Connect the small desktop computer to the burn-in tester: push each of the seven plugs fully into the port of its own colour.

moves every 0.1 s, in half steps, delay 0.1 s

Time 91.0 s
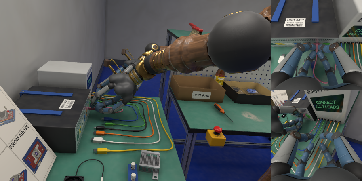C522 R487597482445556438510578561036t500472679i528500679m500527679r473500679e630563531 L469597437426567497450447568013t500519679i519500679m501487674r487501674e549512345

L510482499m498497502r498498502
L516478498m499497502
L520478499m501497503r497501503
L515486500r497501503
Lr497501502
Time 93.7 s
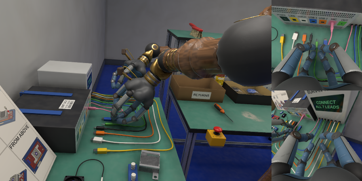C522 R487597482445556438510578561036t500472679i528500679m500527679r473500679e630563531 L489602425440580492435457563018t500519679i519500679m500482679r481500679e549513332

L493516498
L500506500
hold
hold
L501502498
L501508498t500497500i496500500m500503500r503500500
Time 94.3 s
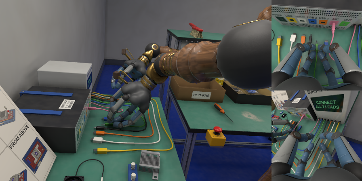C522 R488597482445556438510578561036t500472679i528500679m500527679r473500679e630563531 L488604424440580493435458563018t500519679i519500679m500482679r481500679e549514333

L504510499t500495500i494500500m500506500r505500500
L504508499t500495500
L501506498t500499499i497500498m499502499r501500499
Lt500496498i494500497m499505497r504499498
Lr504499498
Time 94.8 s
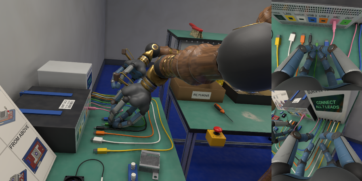C522 R488597482445556438510578561036t500472679i528500679m500527679r473500679e630563531 L488606424440580493435457563008t500514679i514500679m501487678r486501678e550515333

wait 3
L501500498
L501498498
hold
L501496498
hold
L501496498
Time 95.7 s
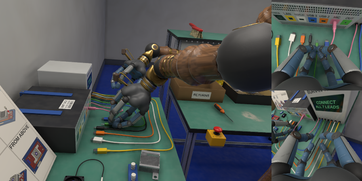C522 R487597482445556438510578561036t500472679i528500679m500527679r473500679e630563531 L488606424440580493435457563006t500513678i512500678m501487678r487501678e550515333

L502494499
L502494499
L502494499
L504492499
L504488499
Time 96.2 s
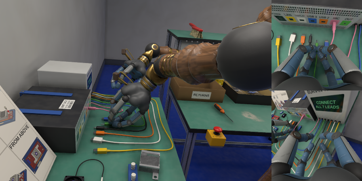C522 R487597482445556438510578561036t500472679i528500679m500527679r473500679e630563531 L488605424440580493435457563006t500513678i512500678m501487678r487501678e549515333

L503486497
L503488497
L504490499
hold
hold
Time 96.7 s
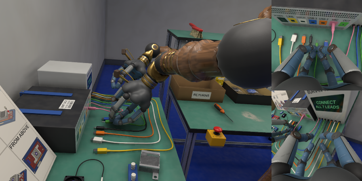C522 R487597482445556438510578561036t500472679i528500679m500527679r473500679e630563531 L488603424440580493435457563006t500513678i512500678m501487678r487501678e549514332

hold
L501488498501500502500
L502476499499500504500
L503462503499500513500
L505456509498500517500
L496466524498500515500
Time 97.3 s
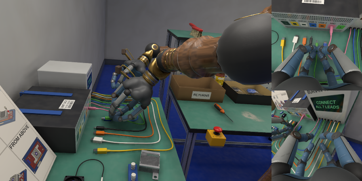C522 R487597482445556438510578561036t500472679i528500679m500527679r473500679e630563531 L488597425435576492438454564006t500513678i512500678m501487678r487501678e548511332

L488478540499502511500
L486488549500502508500
L486494549
L486498549
L482498548
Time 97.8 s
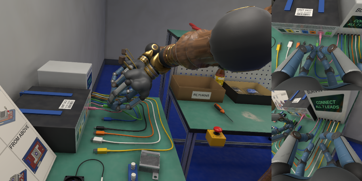C522 R487597482445556438510578561036t500472679i528500679m500527679r473500679e630563531 L484593437430571492442450564006t500513678i512500678m501487678r487501678e549510346

L478504543499500498500
L474510536500502494500
L472514520502502491500
L474514505503502489500
L481510497
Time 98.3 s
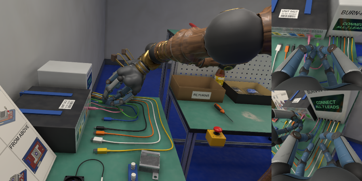C522 R487597482445556438510578561036t500472679i528500679m500527679r473500679e630563531 L476596447434575492440453565006t500513678i512500678m501487678r486501678e550511356

L488504495501500498500
hold
hold
hold
hold
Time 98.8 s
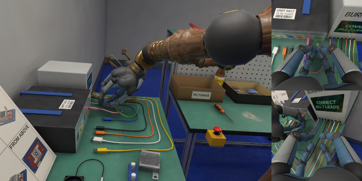C522 R487597482445556438510578561036t500472679i528500679m500527679r473500679e630563531 L474597446436576493439454565006t500513678i512500678m501487678r486501678e551512356

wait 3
L502496499500496500500
L501496498500492500500
L502498499501494502500
L499498498
L497496497
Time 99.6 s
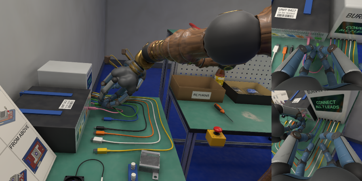C522 R487597482445556438510578561036t500472679i528500679m500527679r473500679e630563531 L474597447436576491437454562006t500513678i512500678m501487678r486501678e551512358

L497496497
L498498499
hold
L498498499
L498498499
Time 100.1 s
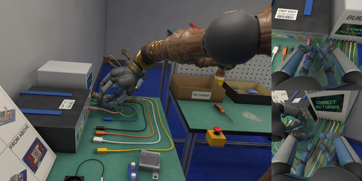C522 R487597482445556438510578561036t500472679i528500679m500527679r473500679e630563531 L473597446436576491437454562006t500513678i512500678m501487678r486501678e551512359

L495498497
L495498497
L493496498
L493496498
L493494496
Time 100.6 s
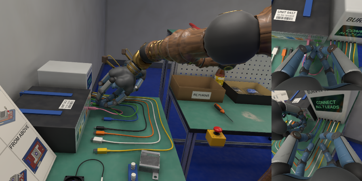C522 R488597482445556438510578561036t500472679i528500679m500527679r473500679e630563531 L471597446436576491437454562005t500512678i512500678m500488678r487500678e551512359

L491494496
L488494495
L491494496
L490494494
L488496495
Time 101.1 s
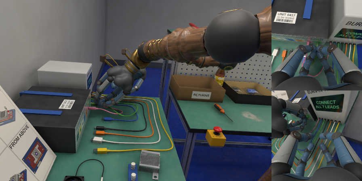C522 R488597482445556438510578561036t500472679i528500679m500527679r473500679e630563531 L470596446436576491436454562006t500512678i512500678m500487678r486499678e551511360

L486496493m500505498
L484496494
L483496492
L481498493
hold
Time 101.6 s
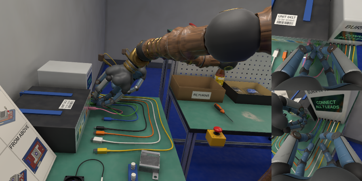C522 R488597482445556438510578561036t500472679i528500679m500527679r473500679e630563531 L468596446436577491436454562007t500512678i511500678m499485679r485498679e551511360

hold
hold
L495500495
L499500496
L503502497
L506502498
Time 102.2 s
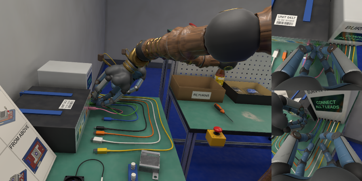C522 R487597482445556438510578561036t500472679i528500679m500527679r473500679e630563531 L468596446436576491436454562006t500512678i511500678m499486679r485499679e551511360

Lt500501500i499500499m500502498r503501499
L504498499t500504501i504500500m500497500r498500500
Lt500506501i507500501m500494501r495500501
L501498498500500500500
Lr496500501
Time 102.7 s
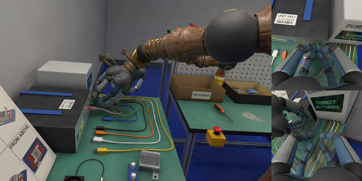C522 R487597482445556438510578561036t500472679i528500679m500527679r473500679e630563531 L468596446436576490436454562013t500516679i516500678m500484679r484500678e551511360

L504496499m500498500
L506490500t500501500
L510482499
L516478498
L520478497
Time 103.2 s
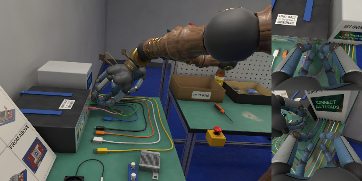C522 R487597482445556438510578561036t500472679i528500679m500527679r473500679e630563531 L470594446436576491436454562018t500519679i519500679m500481679r481500679e551510359

L514486498
L506494498
hold
hold
L511498478501500502500
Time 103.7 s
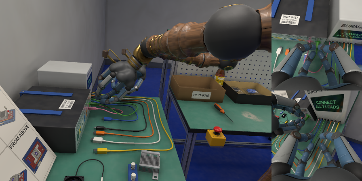C522 R487597482445556438510578561036t500472679i528500679m500527679r473500679e630563531 L472592446436576491436454562018t500519679i519500679m500481679r481500679e550509358

L522498457501502504500
L529498438499504504500
L536498424499504504500
L538500417500504506500
L538504419500504506500e497496418
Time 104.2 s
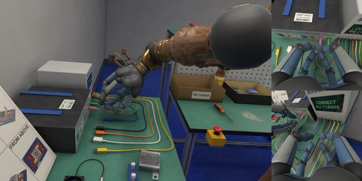C522 R487597482445556438510578561036t500472679i528500679m500527679r473500679e630563531 L480592429432573493441451564018t500519679i519500679m500481679r481500679e548509336

L539510421497502505500
L536516424497502505500
L530526436
L524530450499502502500
L515522471
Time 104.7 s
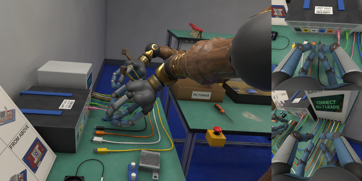C522 R488597482445556438510578561036t500472679i528500679m500527679r473500679e630563531 L488597411428570494445449566018t500519679i519500679m500481679r481500679e549511318

L507510488
L503502495
hold
hold
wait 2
L493502498
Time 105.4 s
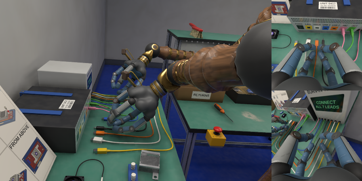C522 R487597482445556438510578561036t500472679i528500679m500527679r473500679e630563531 L489599410428569494445449566018t500519679i519500679m500481679r481500679e550511317

L482506496500502500500
L476514494500504500500
L476518494501504502500
L482518496
L493516498502502499500
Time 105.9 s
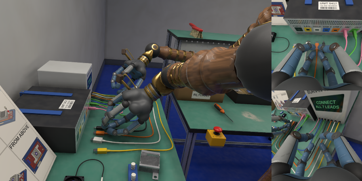C522 R487597482445556438510578561036t500472679i528500679m500527679r473500679e630563531 L483602409428569495447449568018t500519679i519500679m500481679r481500679e550513318

hold
L503502497
hold
L502498499
hold
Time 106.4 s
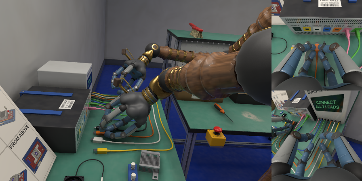C522 R487597482445556438510578561036t500472679i528500679m500527679r473500679e630563531 L482604409428569496447449568018t500519679i519500679m500481679r481500679e550514317

hold
hold
L502502499
L502508499t500497500i497500500m500503500r503500500
L503512497t500495500i495500500m500505500r506500500
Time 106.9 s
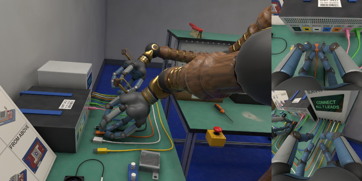C522 R487597482445556438510578561036t500472679i528500679m500527679r473500679e630563531 L482605409428570496447449568018t500518679i518500679m500481679r482500679e551514318

L503514497t500495500i494500500m500505500
Lt500499499i498500499m499501499r502498499
Lt500497498i494500497m497504498r505497497
L497506495t500496498m497504498
hold
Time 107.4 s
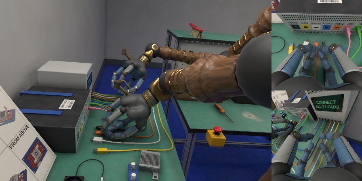C522 R488597482445556438510578561036t500472679i528500679m500527679r473500679e630563531 L483607410428570497447449568006t500514678i513501678m502488677r488503678e551515318

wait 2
L498502494r504497499
L497500495
L497498495
L498498494
L498496494t500501500i500499500m499499500r501498499
